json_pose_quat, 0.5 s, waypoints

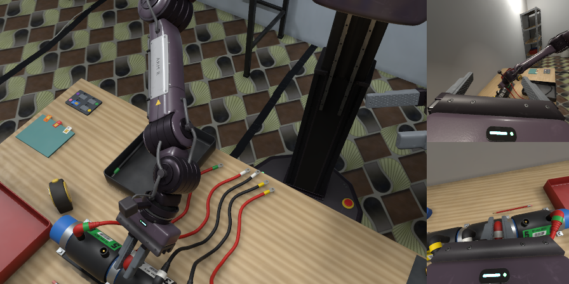R 700 -263 131, 70 -23 -67, -30 -95 0, 17. L 465 76 464, 41 -91 -7, -85 -36 -39, 110. Camera 889 -1 875, -56 -24 -79, -39 92 0
{"right": {"position": [0.700, -0.263, 0.131], "rotation": [0.063, 0.904, -0.139, 0.399], "gripper": 0.017}, "left": {"position": [0.465, 0.076, 0.464], "rotation": [0.249, 0.525, -0.510, 0.634], "gripper": 0.110}}

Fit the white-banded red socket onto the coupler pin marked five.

{"right": {"position": [0.692, -0.306, 0.154], "rotation": [0.081, 0.896, -0.180, 0.397], "gripper": 0.000}, "left": {"position": [0.462, 0.077, 0.465], "rotation": [0.248, 0.524, -0.510, 0.635]}}
